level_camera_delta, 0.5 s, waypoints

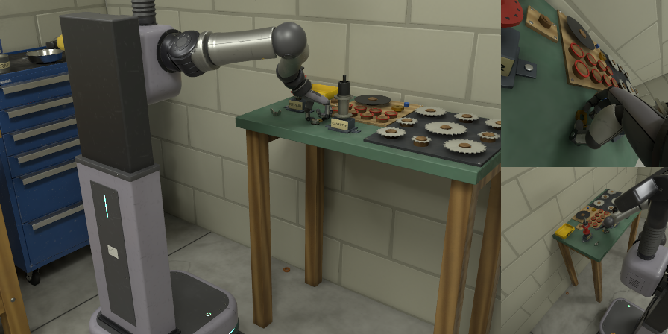R 202 532 1656, 3 100 1, 100 -3 4, 11, tips 14 22 91, 15 54 92, 5 36 63, -8 34 55. Base. Camera 1390, -1 38 92, 100 3 0

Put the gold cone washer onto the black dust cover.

R500489499499500502489t501502499i501496498m500500495r500500497 B500500500
